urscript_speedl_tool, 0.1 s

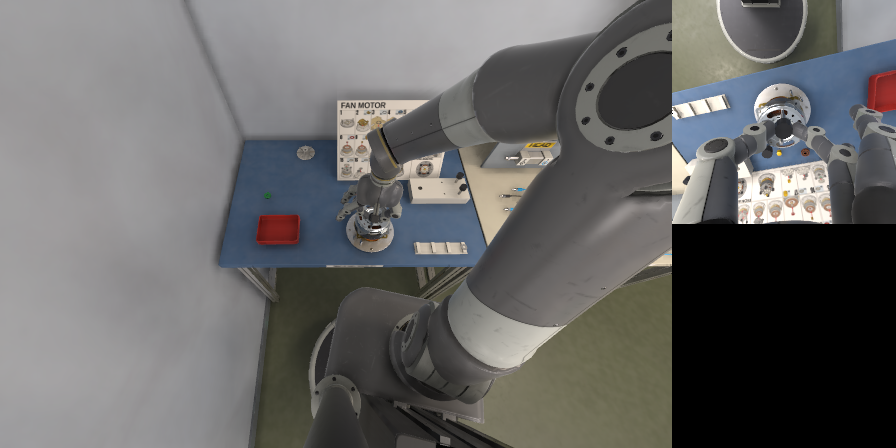R 109 662 382, 0 100 0, -96 0 26, 19, tips 0 -23 175, 30 94 177, 0 19 178, -30 95 176. Base. Camera 872, 0 88 47, 100 0 0

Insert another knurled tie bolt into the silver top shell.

speedl(in_tool([-0.006, 0.073, 0.043, 0.00, 0.01, -0.64]), a=5)
rq_move(249)
set_thumb([0.000, 0.000, 0.000])
set_index([0.000, 0.000, 0.000])
set_middle([0.000, 0.000, 0.000])
set_ring([0.000, 0.000, 0.000])
set_base([0.000, 0.000, 0.00])
